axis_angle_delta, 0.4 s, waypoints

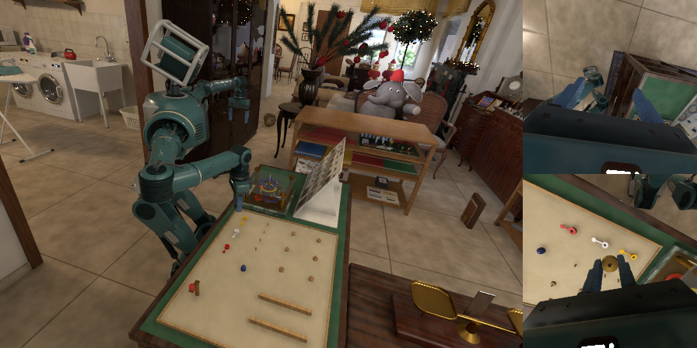R 304 -331 125, 0 -1 -100, -25 97 -1, 27. L 299 360 240, 0 0 -100, 92 -38 0, 86. Base. Camera 281 -1164 714, 10 88 -47, 99 -7 9

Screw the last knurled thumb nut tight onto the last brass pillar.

right position: 1.9 11.3 1.6; rotation: 0.01 0.01 1.00 32.2; gripper: 0.0
left position: 0.0 0.0 0.0; rotation: 0.80 0.58 0.16 0.2
base: 0.0 0.0 0.0
